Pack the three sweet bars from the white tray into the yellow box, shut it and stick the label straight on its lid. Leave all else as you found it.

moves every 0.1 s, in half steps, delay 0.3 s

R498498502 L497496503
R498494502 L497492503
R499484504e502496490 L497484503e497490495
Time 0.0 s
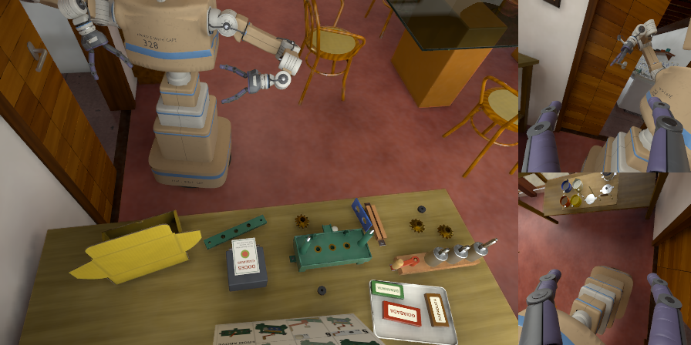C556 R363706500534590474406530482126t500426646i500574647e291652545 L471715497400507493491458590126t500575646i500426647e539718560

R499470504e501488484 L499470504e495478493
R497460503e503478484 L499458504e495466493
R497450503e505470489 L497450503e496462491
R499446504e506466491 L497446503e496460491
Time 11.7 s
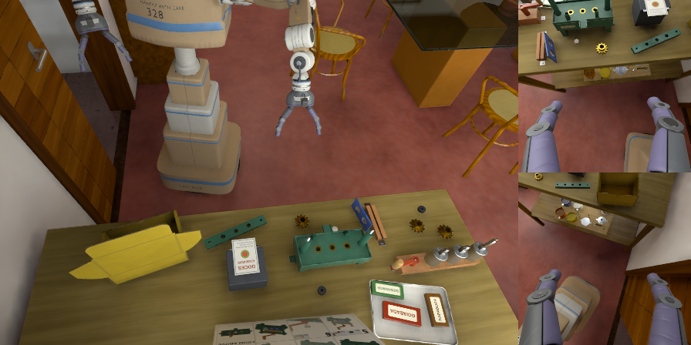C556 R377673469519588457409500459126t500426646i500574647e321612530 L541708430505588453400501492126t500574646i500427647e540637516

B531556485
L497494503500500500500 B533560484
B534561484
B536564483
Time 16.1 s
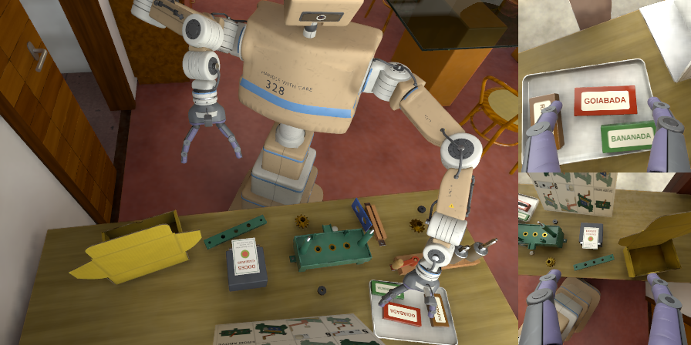C556 R473673375507588454401500485126t500426646i500574647e433611450 L620751294491589456402500520126t500574646i500427647e637659374

hold
L500494502
L500492502
hold
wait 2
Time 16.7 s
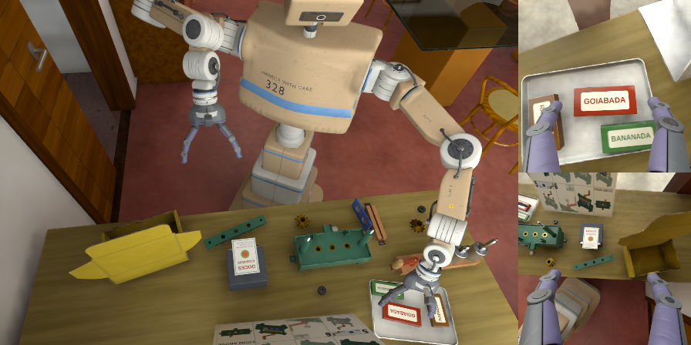C556 R473673375507588454401500485126t500426646i500574647e434611450 L620751294491589456402500521126t500574646i500427647e636659374

L500498502
L500504502
L500506502
L500508502
L498508502
L498508502
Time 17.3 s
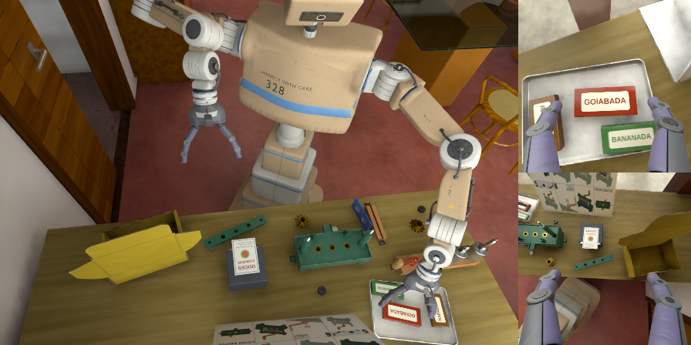C556 R473673375507588454401500485126t500426646i500574647e434611450 L620751294491589456402500521126t500574646i500427647e636660373

L498506502
L500506502500498500500
L500506502
L498508502
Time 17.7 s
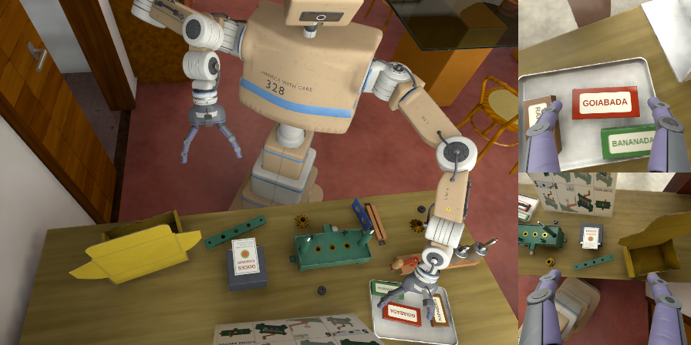C556 R473673375507588454401500485126t500426646i500574647e434611450 L620753293491589456402500521126t500574646i500427647e635661373

L498508502
L500506502
L498506502
L498506502
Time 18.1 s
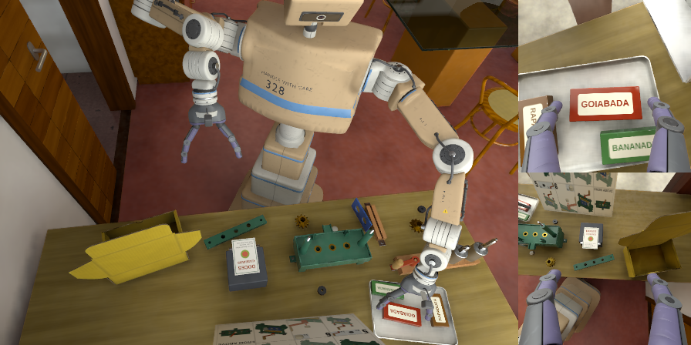C556 R473673375507588454401500485126t500426646i500574647e434611450 L620756293491589456402500520126t500574646i500427647e633663372

L500508502
L500508502
L500506502
L499494504
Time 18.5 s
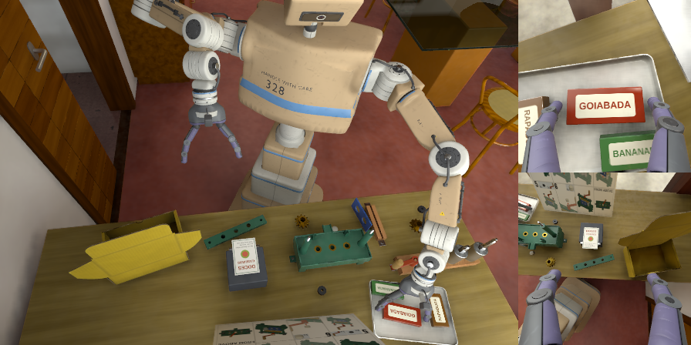C556 R473673375507588454401500485126t500426646i500574647e434611450 L620758293491589456402500520126t500574646i500427647e632666372

hold
hold
hold
hold
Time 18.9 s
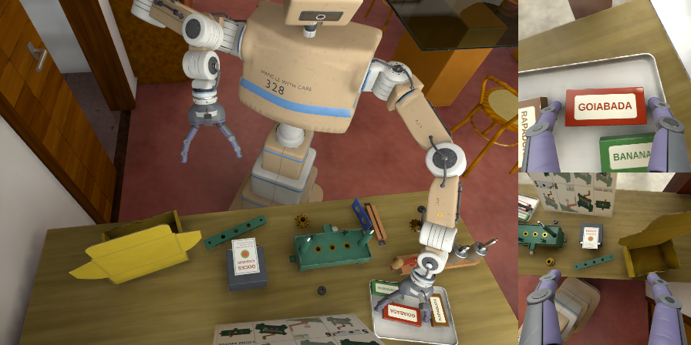C556 R473673375507588454401500485126t500426646i500574647e434611450 L620759292491589456402500520126t500574646i500426646e631667372

hold
hold
hold
hold
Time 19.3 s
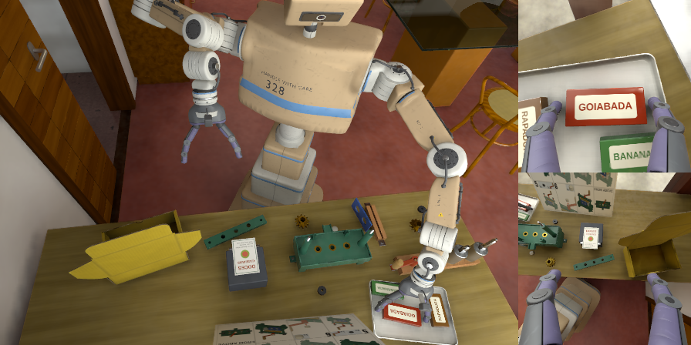C556 R473673375507588454401500485126t500426646i500574647e434611450 L620759292491589456402500520126t500574646i500426646e631666372

L499494504t500495500i500506500
hold
Lt500495500i500505500
Lt500496500i500505500
Li500505500
Lt500497500i500505500
Lt500497500i500505500
Lt500498500i500506500
Lt500499501i500505501
Lt500495502i500511503
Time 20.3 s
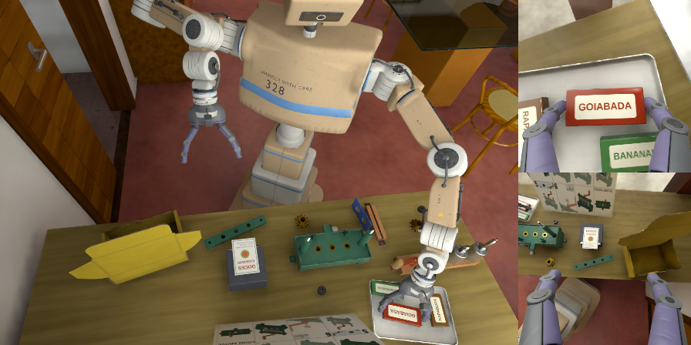C556 R473673375507588454401500485126t500426646i500574647e434611450 L620759292491589456402500520112t500565646i500437646e631666372

Lt500490503i500517503
Lt500489502
L499490504t500489502i500518502
L499474504t500489501
L500448508
L498424518
L489408532502496500500
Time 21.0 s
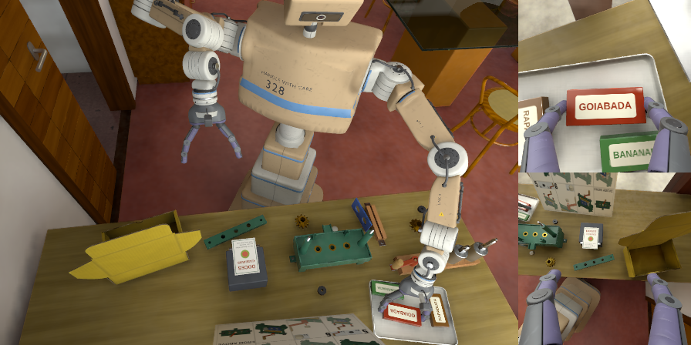C556 R473673374507588454401500485126t500426646i500574647e434612450 L620758292491589456402500520109t500564647i500438647e631666372

L471408549506492499500
L457416558509488498500
L448420560511486496500e499460504
L443418563513484497500
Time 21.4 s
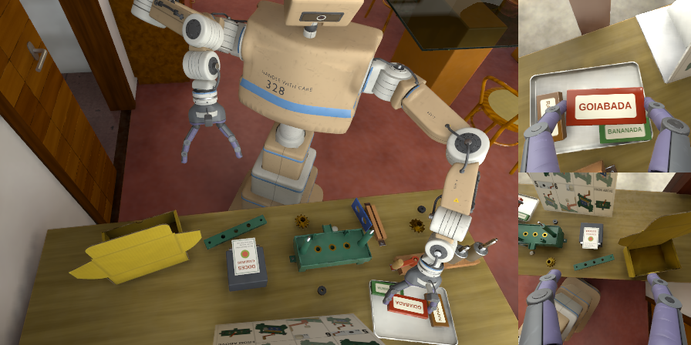C556 R473673375507588454401500485126t500426646i500574647e433611450 L619743297492590457402500518109t500564646i500438647e639655375

L443420565513484497500
L443420565513484499500
L442424567513484499500e462450494
L439430571511482496500e452444494
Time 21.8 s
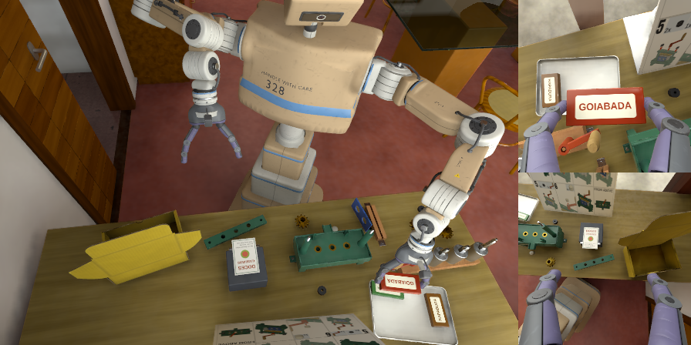C556 R473673375507588454401500485126t500426646i500574647e433611450 L608727309498593463400501508109t500564646i500438647e641645377

L432438575509478496500e441434497
L431454579507476497500e436436500
L429470583505472497500e428436503
L430488585501470496500e418450500
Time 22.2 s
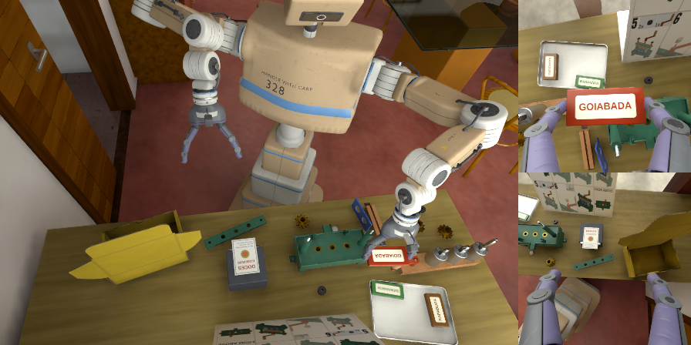C556 R473673375507588454401500485126t500426646i500574647e434611450 L596712323503595469400502496109t500564646i500438647e636635377

L427506588497466497500e406460500
L430524587495466497500e396476498
L434540584491466496500e384494495
L438552578489466495500e373508501
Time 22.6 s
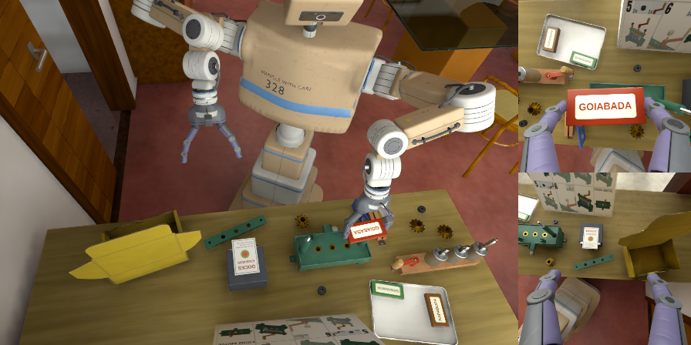C556 R473673375507588454401500485126t500426646i500574647e434611450 L582708340512595471403504475109t500564646i500438647e622622377

L441560575486466497500e366524505
L446562568486468497500e371538511
L451562565486470497500e371540527
L459552555488474497500e395540530
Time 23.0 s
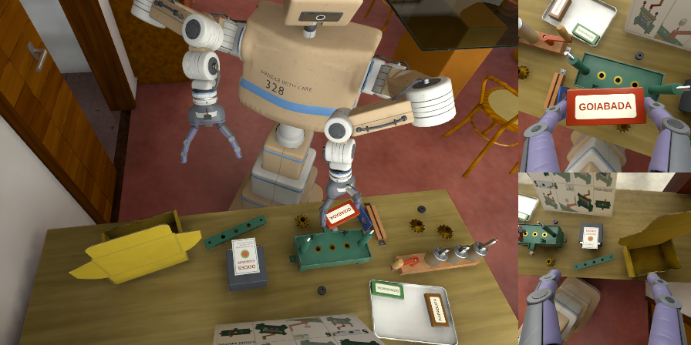C556 R472673375507588454401500485126t500426646i500574647e434612450 L568718357522592468413504452109t500564646i500438647e597619377

L470536543490482500500e427536525
L484520525494488501500
L495506511
hold
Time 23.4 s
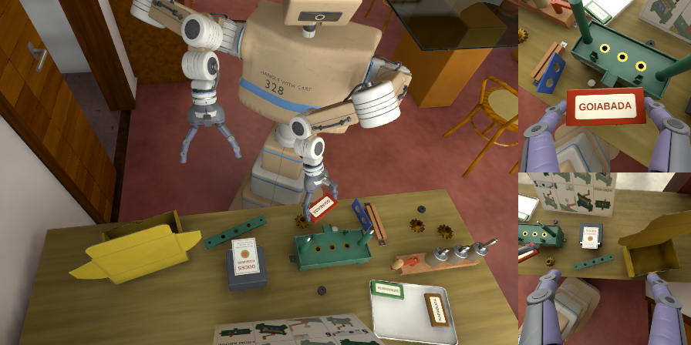C556 R472673375507588454401500485126t500426646i500574647e434611450 L558730369531588465424501435109t500564646i500438647e571627382

hold
L502496500
B501499498
B506497491
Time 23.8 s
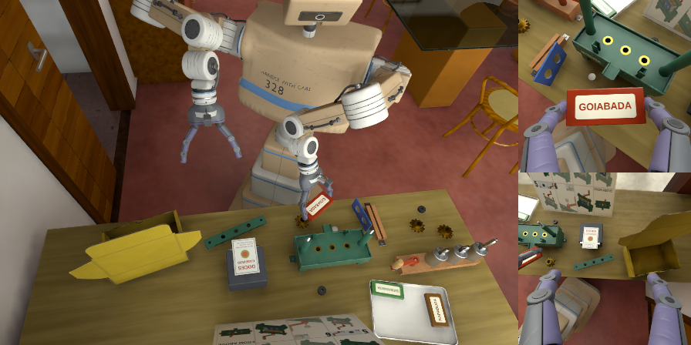C556 R472673375507588454401500485126t500426646i500574647e434611450 L557732371532588464427499432109t500564646i500438647e566630384

B512494480
B518490470
B524486460
B529484453
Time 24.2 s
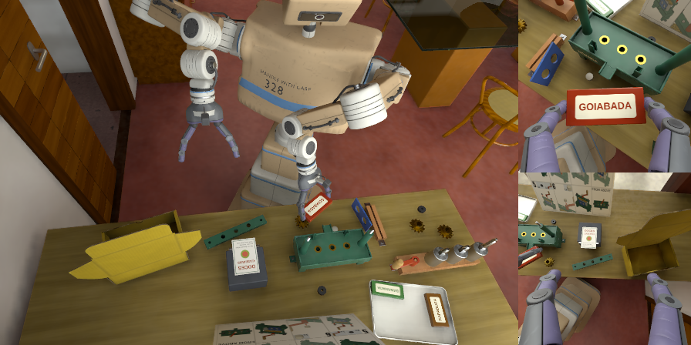C556 R470673375506588453401500486126t500426646i500574647e433611450 L554732370531588463425499433109t500564646i500438647e564630383

B534481444
B538478438
B540477435
B541476432
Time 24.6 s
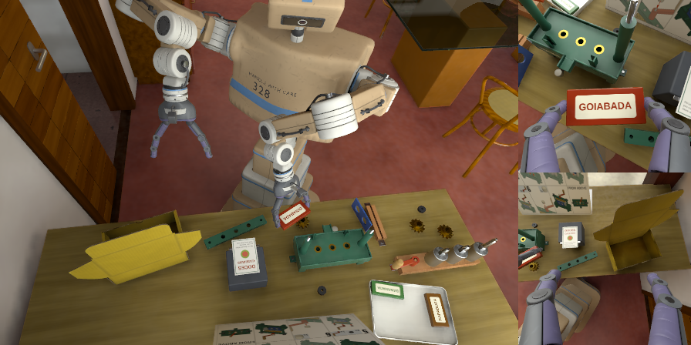C556 R448673377500588453400500499126t500426646i500574647e423612455 L532732361527588460418499443109t500564646i500438647e546630374

B542475430
B541475431
B540476433
B539477435
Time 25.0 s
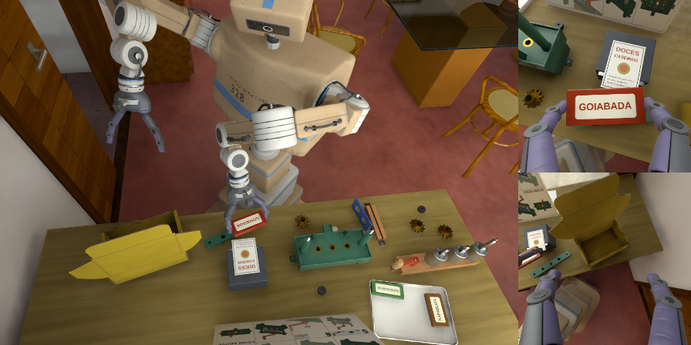C556 R416674385491588454402500519126t500426646i500574647e406611467 L494732353518588456408499461109t500564646i500438647e512630364

B535480442
B531482449
B526486458
B521489466
